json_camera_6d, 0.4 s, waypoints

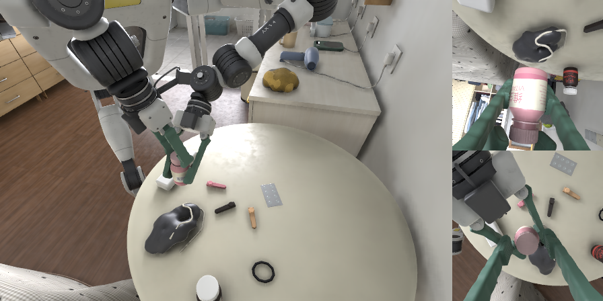R -114 6 532, 25 61 75, 69 44 -58, 51. L -119 62 567, -27 95 -14, 94 23 -27, 40. Camera 570, -2 -72 -69
{"right": {"position": [-0.114, 0.006, 0.532], "rotation": [0.682, -0.663, 0.307, 0.686, 0.436, -0.582], "gripper": 0.051}, "left": {"position": [-0.119, 0.062, 0.567], "rotation": [0.225, 0.199, 0.954, 0.936, 0.228, -0.268], "gripper": 0.040}}

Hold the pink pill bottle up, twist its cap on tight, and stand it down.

{"right": {"position": [-0.114, 0.007, 0.533], "rotation": [0.254, -0.677, 0.690, 0.967, 0.159, -0.199], "gripper": 0.051}, "left": {"position": [-0.119, 0.061, 0.567], "rotation": [0.224, 0.201, 0.954, 0.936, 0.226, -0.268], "gripper": 0.031}}
